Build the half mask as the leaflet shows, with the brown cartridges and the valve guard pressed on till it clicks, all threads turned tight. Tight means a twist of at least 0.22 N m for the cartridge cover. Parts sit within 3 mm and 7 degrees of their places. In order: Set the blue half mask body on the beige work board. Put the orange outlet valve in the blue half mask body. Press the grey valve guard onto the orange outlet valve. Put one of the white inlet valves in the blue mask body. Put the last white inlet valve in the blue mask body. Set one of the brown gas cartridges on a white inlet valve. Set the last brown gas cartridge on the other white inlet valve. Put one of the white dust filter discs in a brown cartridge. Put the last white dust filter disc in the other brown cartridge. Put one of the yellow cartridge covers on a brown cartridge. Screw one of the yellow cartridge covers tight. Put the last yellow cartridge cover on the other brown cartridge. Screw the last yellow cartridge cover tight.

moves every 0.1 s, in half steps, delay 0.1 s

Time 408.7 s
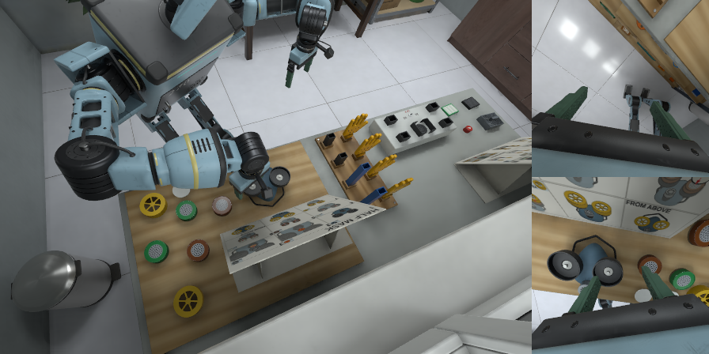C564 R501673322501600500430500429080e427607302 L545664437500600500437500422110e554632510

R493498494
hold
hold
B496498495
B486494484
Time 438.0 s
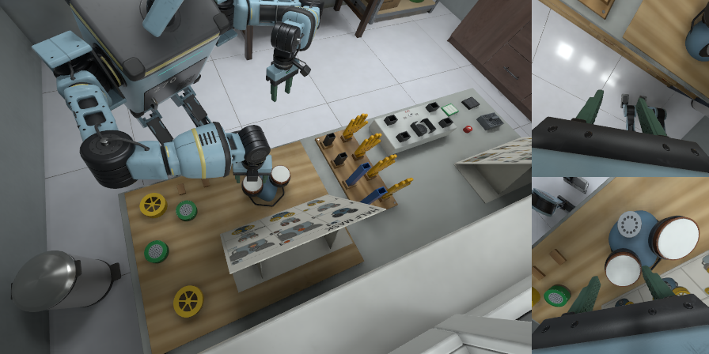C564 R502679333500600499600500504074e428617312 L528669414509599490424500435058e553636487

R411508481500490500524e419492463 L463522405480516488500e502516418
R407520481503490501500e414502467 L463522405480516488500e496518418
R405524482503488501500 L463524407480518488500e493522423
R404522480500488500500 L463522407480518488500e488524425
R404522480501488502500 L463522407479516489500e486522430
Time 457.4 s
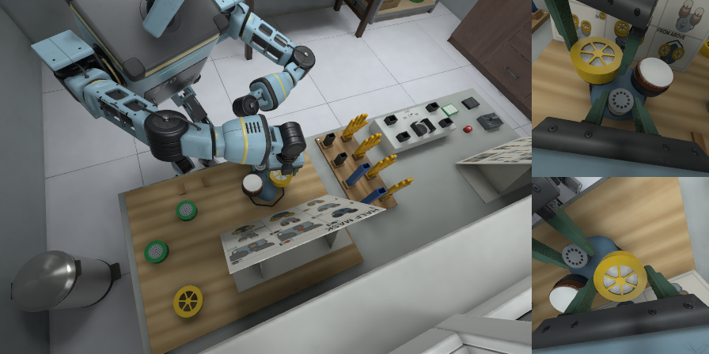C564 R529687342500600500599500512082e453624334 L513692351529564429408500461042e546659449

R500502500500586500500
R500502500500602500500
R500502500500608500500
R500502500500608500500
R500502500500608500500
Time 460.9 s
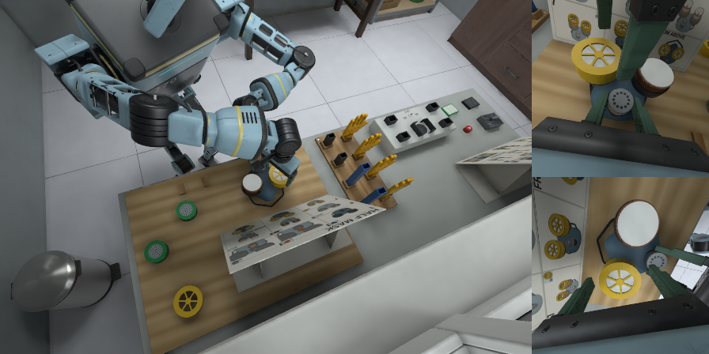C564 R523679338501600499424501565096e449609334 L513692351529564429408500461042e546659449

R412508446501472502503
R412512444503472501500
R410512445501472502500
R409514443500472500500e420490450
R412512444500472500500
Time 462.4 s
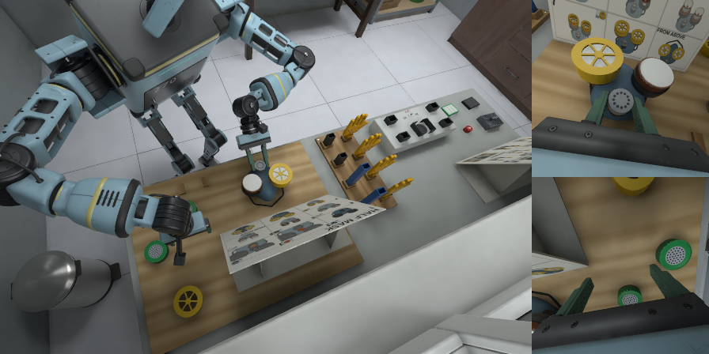C564 R459687285500600500410500456099e386614300 L513692351530564429408500461042e546659449

R495506412500418500500
R505504419497420499500
R510502421498422501500
R512502420498422501500
R511502425497426499500
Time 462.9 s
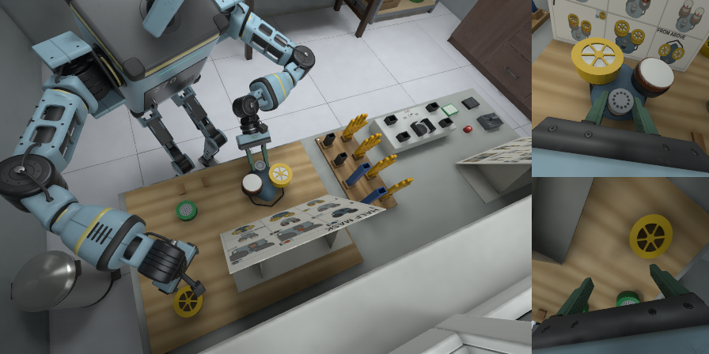C564 R459688262500600500465500406099e391622299 L513692351530564429408500461042e546659449

R509504434498436501500
R509506445498446501500
R510506449500450500500
R508510456500458500500
R506522472497472499500
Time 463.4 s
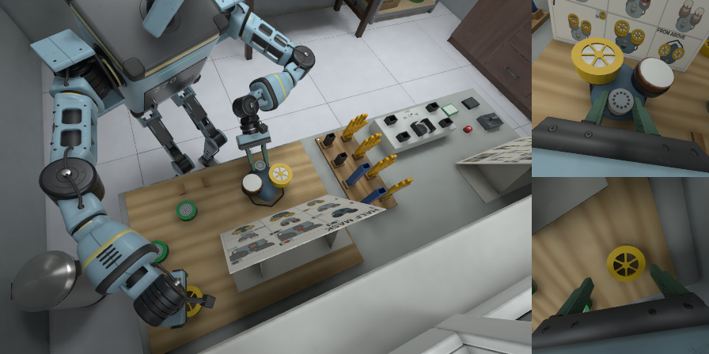C564 R460690245500600501519501402099e407628302 L513692351530564429408500461042e546659449

R504526488497486499500
R502514495
hold
hold
hold
hold
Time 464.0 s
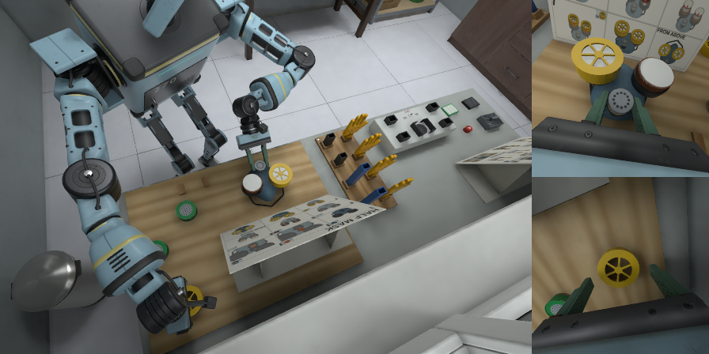C564 R461694243501600500529500404099e414632304 L513692351530564429408500461042e546659449

R499514503
R500528504
R499534503
R499530503
R499526503
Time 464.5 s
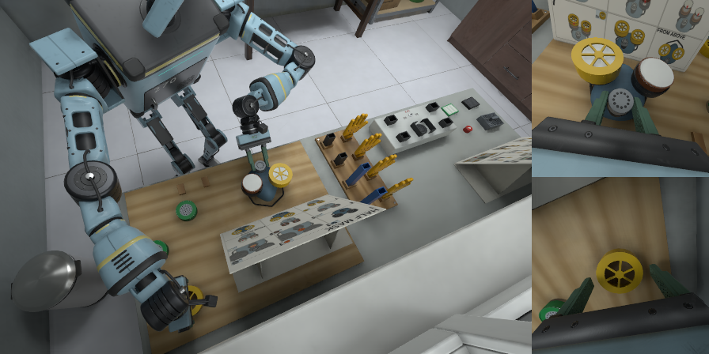C564 R461700243501600500528500404099e414635304 L513692351530564429408500461042e546659449

R500524500500500500460
R502514499500500500460
R500504500500500500460
R500500500500500500490
R500498500500500500490
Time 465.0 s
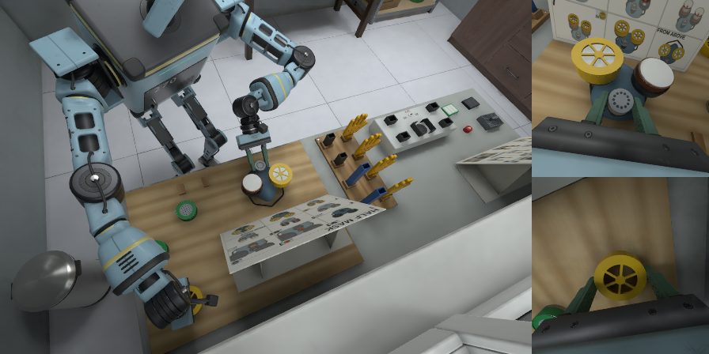C564 R461703243501600500528500404082e415637304 L513692351530564429408500461042e546659449

R500484500500500500490
R500464500500498500500
R499436509500494500500
R497418520500486500500
R496424538500474500500
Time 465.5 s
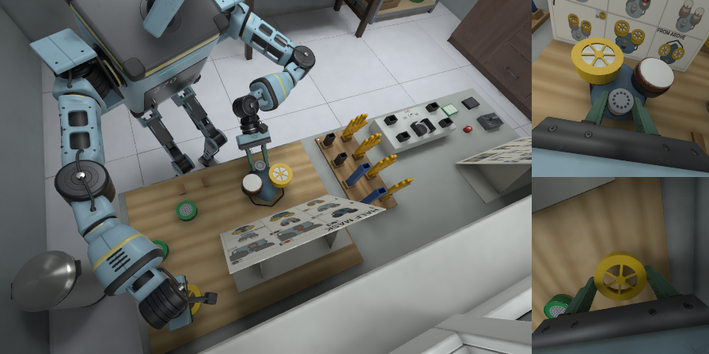C564 R461693245500600499532499405082e411632303 L513692351530564429408500461042e546659449

R497442557501462502500e439448487
R496458572503450501500e436458491
R496476588503440501500
R500490599503430501500
R510494603502424499500
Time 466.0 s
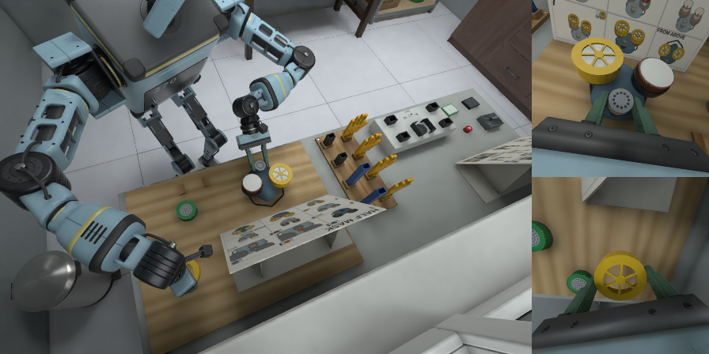C564 R460681263500600499570499429082e393620300 L513692351530564429408500461042e546659449

R521496603503422501500
R536496598503422501500
R552496594503420501500
R562496587503422501500e552490507
R570494580502424499500e560488511
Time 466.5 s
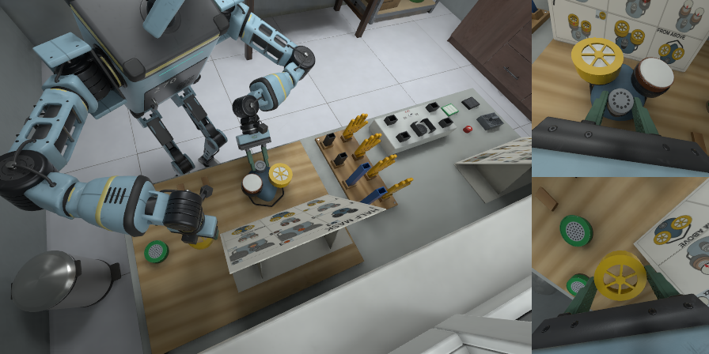C564 R469679290500600500600500495082e392619300 L513692351530564429408500461042e546659449

R573492577500426500500
R573494577500428500500
R572494575500428500500
R572492575500428500500
R574492574500428500500e575496533
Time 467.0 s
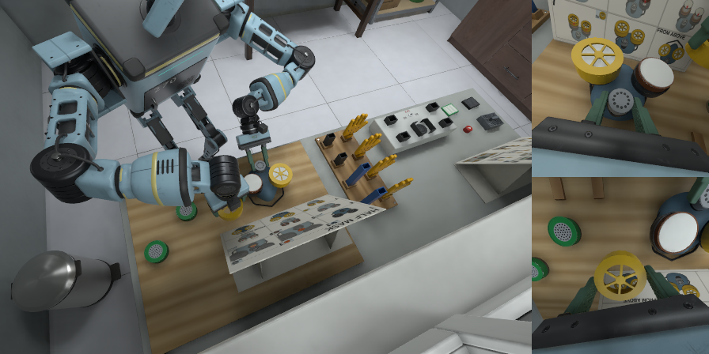C564 R489677311500600500579500561082e411618304 L513692351530564429408500461042e546659449

R574494574499426498500e577494538
R572494573501428497500
R562494564502440499500
R543494543500458500500
R523498525500474500500
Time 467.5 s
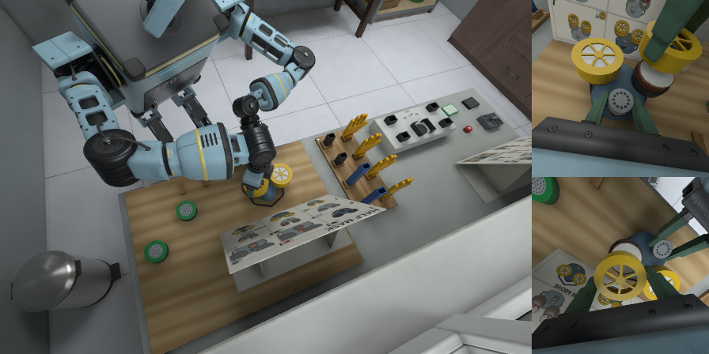C564 R508675329500600500528500596082e431618314 L513692351530564429408500461042e546659449

R511500511
hold
R500500500
hold
R494502500
R484510502
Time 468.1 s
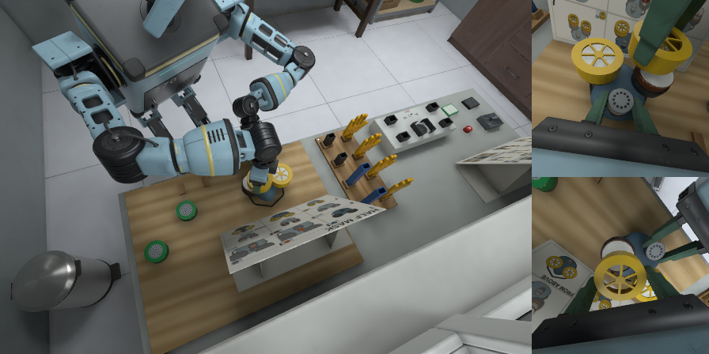C564 R510675332500600500520500598082e435618316 L513692351530564429408500461042e546659449

R476520505
R472528507
R476532505
R488532503
R498528501
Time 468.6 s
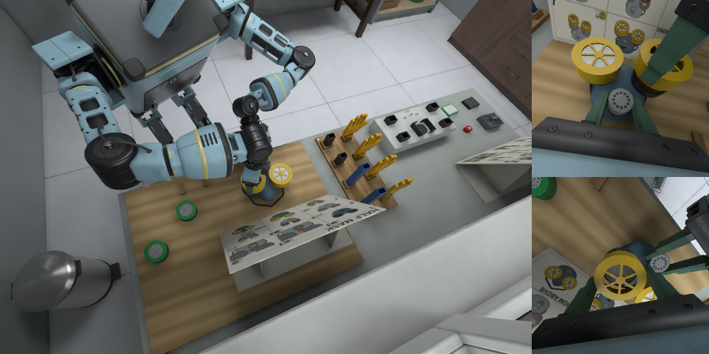C564 R505681333501600500521500598082e430620313 L513692351530564429408500461042e546659449

R502522499
R500516500
R498508501
hold
hold
R498506501500522500500
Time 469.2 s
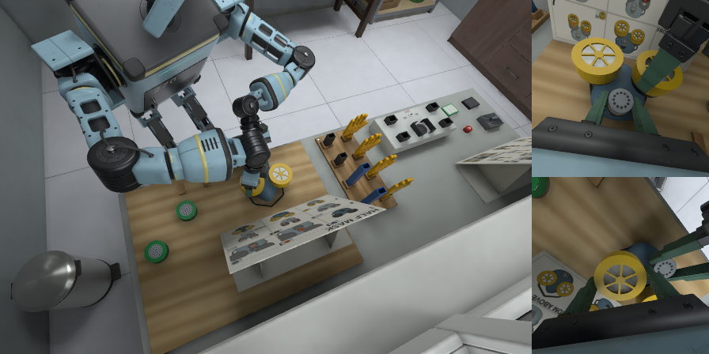C564 R504685333501600500521500598082e430623313 L513692351530564429408500461042e546659449

R498506501500550500500
R498508501501576502500e503492503
R498508501501598502500
R498508501501608502500
R498508501501610502500
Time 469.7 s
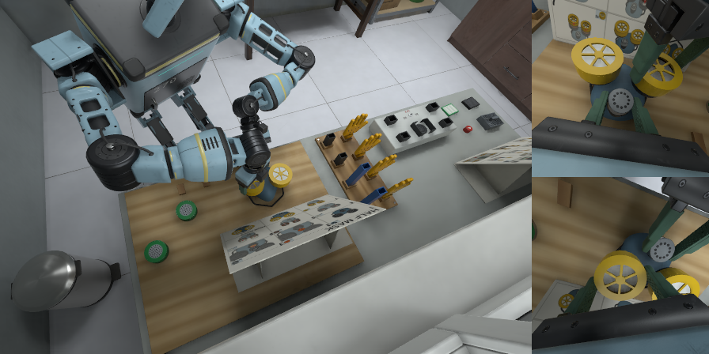C564 R504686333501600500568500573082e431621313 L513692351530564429408500461042e546659449

R498508501500610500500
R498508501500608500500e501490502
R498508501501608502500e501486504
R498508501501610502500
R498508501500612500500
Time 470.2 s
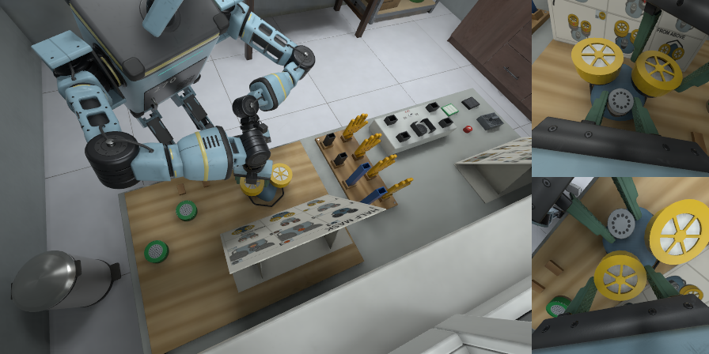C564 R505686333501600500598499480082e431619314 L513692351530564429408500461042e546659449

R497508499500610500500
R497508499500610500500
R497508499500610500500
R497508499500608500500e501488504
R497508499500610500500e502482506
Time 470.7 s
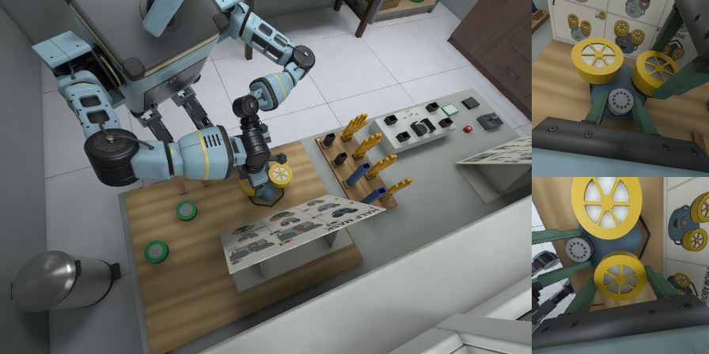C564 R505686333501600500533500406082e431617314 L513692351530564429408500461042e546659449

R497508499500610500500
R497508499501610502500
R497508499501610502500
R498508501501610502500
R498508501500612500500
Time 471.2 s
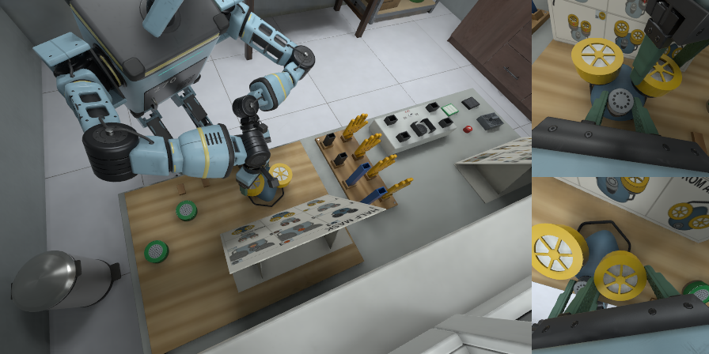C564 R505686333501600500437500423082e432613315 L513692351530564429408500461042e546659449

R497508499500612500500e503482507
R497508499500608500500
R497508499500608500500
R497508499500610500500
R497508499500606500500
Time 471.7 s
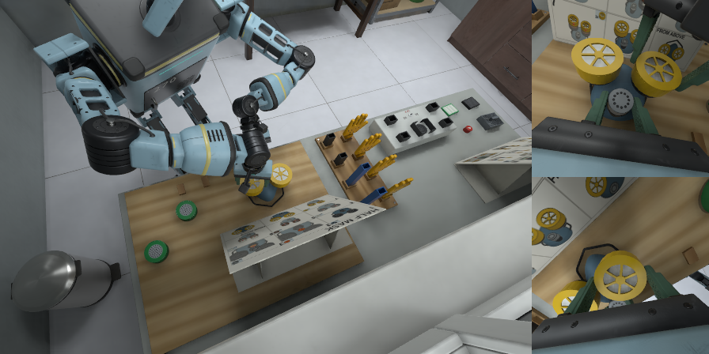C564 R505686333500600500401500515082e433609317 L513692351530564429408500462042e546659449

R497506499500588500500
R497506499500564500500
R497506499500536500500
R497506499500512500511
hold
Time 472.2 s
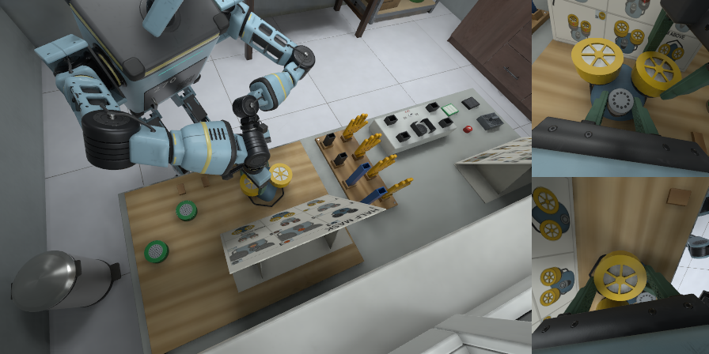C564 R505686333500600500434500575082e433607319 L513692351529564429408500462042e546659449

hold
hold
R500500500498494501500
R500500500498462501500e501498502
R500500500500426500500
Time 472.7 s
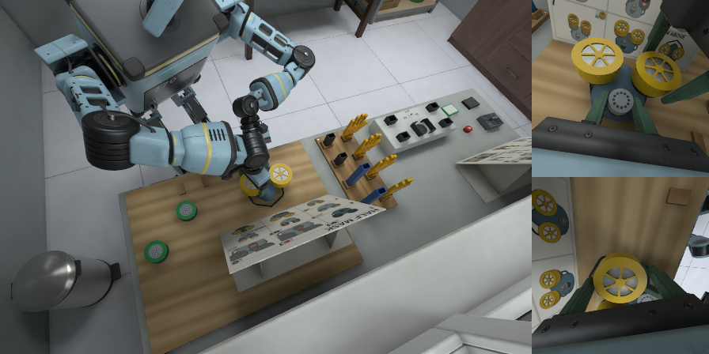C564 R504687333500600500433500574093e433607319 L513692351529564429408500461042e546659449

R500500500500404500500
R500500500500396500500
R503500501500394500500
R501500502500392500500
R500500500500390500500e498512494
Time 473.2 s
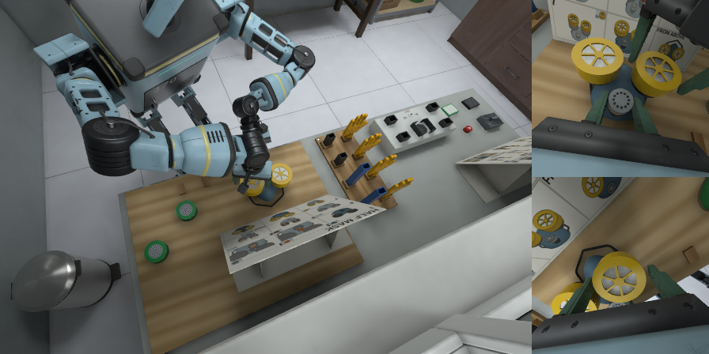C564 R504687333500600499400500497093e432611317 L513692351529564429408500461042e546659449

R500502500500392500500
R502500499500392500500
R500500500500394500500
R500500500500394500500
R500500500500392500500e499506498
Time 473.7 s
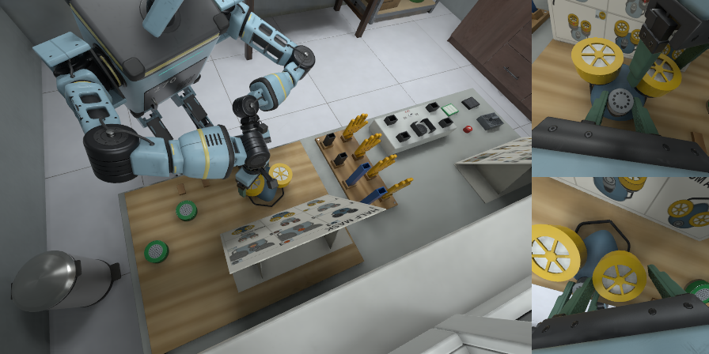C564 R504687333501600500452500413093e431615315 L513692351529564429408500461042e546659449

R500502500500392500500
R501500502500394500500
R500500500500398500500
R500500500500410500500
R500500500500446500500
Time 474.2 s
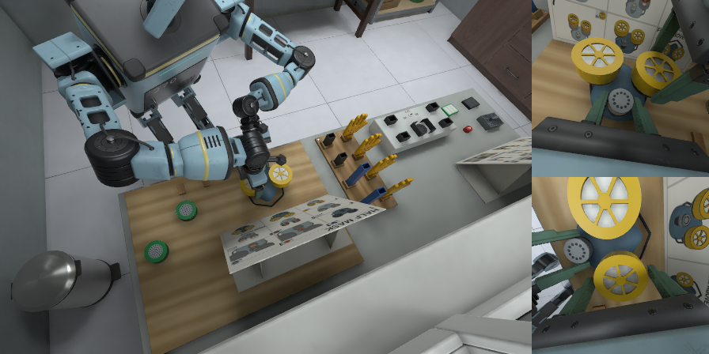C564 R504687333501600500548500412093e431618314 L513692351529564429408500461042e546659449

hold
hold
hold
R500500500500500500460
R500500500500500500460
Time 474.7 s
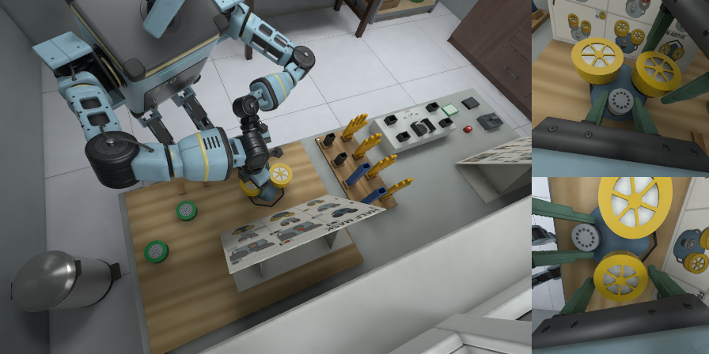C564 R504687333501600500568499426093e431619314 L513692351529564429408500461042e546659449

R500500500500500500460
R500500500500500500460
R500500500500500500490
R500500500500500500490
R500500500500508500490
R500500500500524500500
R500500500500552500500e504488505
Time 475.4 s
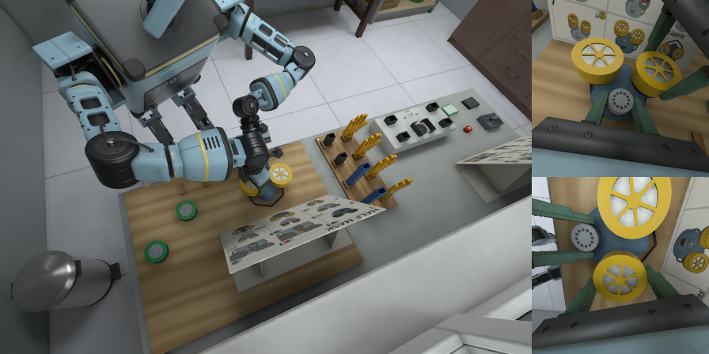C564 R504687333501600500566499425081e431619314 L513692351529564429408500461042e546659449

R500500500500584500500
R500500500500602500500
R498500501500606500500
R500500500500606500500
R500500500500608500500e502484506
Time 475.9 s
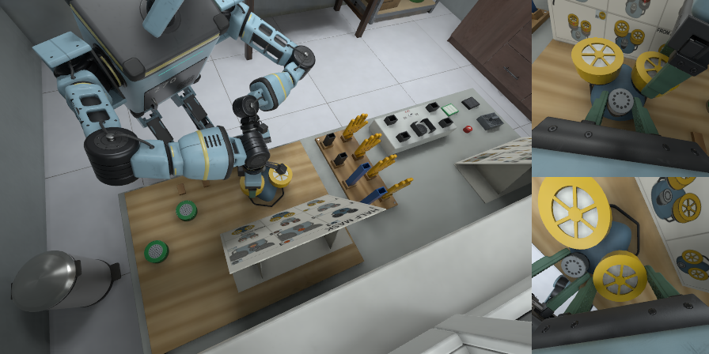C564 R504687333501600500495500400081e431616314 L513692351529564429408500461042e546659449

R500500500500608500500
R499500498500610500500
R499500498500610500500
R499500498500608500500e503482507
R499500498500606500500
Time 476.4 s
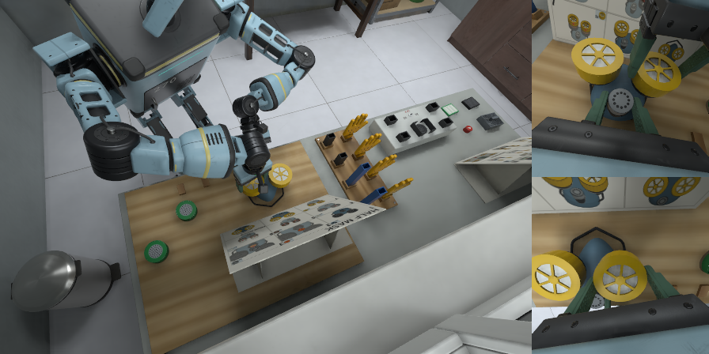C564 R504687333500600500411500454081e432613316 L513692351529564429408500461042e546659449

R499500498500608500500
R499500498500610500500
R497500499500608500500
R497500497500594500500
R497500499500564500500
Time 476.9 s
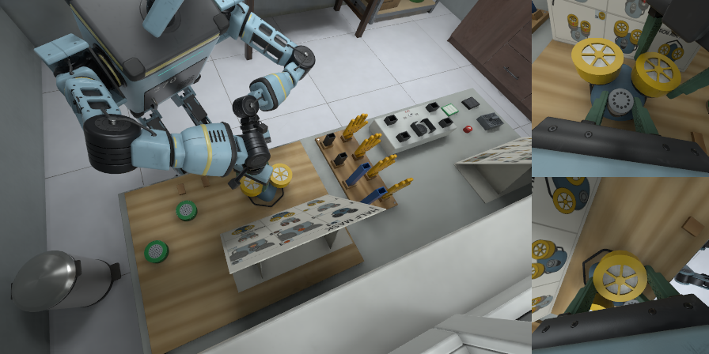C564 R504687333500600500414500551081e433609318 L513692351529564429408500462042e546659449

R499500498500536500500e500486506
R499500498498514501500
R499500498498504501512
hold
hold
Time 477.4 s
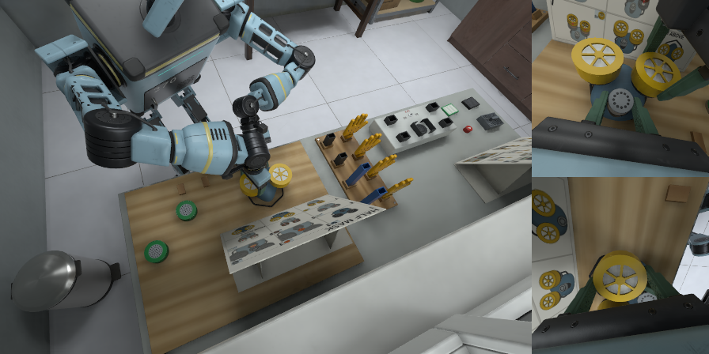C564 R504687333500600500436500577086e434606319 L513692351529564429408500462042e546659449

hold
R500500500500480500500
R500500500500446500500
R498500501500420500500
R498500501500404500500
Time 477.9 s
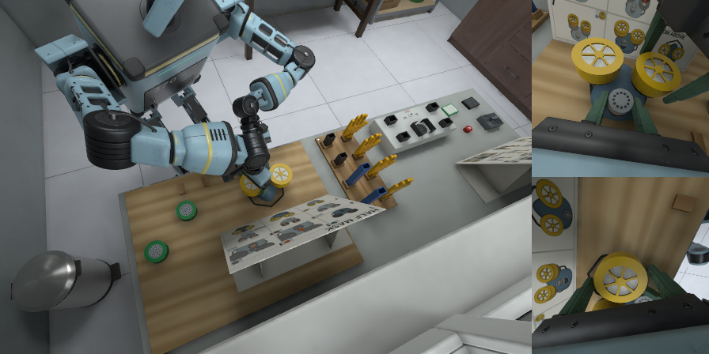C564 R504687333500600500422500563093e433607319 L513692351529564429408500461042e546659449

R500500500500394500500
R501502502500392500500
R500500500500392500500
R500500500500392500500e500512496
R502500499500392500500
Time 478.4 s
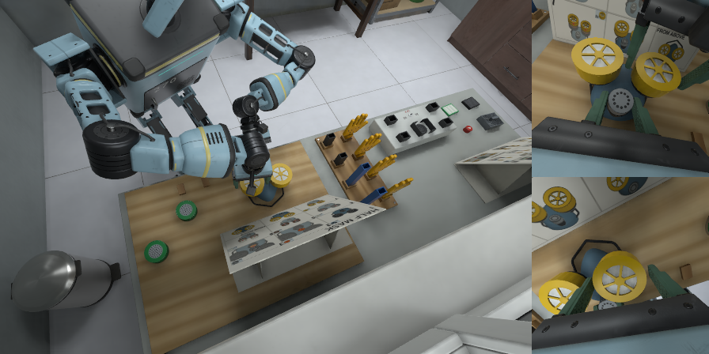C564 R504687333500600500404500471093e432612316 L513692351529564429408500461042e546659449

R500500500500392500500
R498502501500392500500
R500500500500392500500
R501500502500392500500e499508498
R502500499500392500500
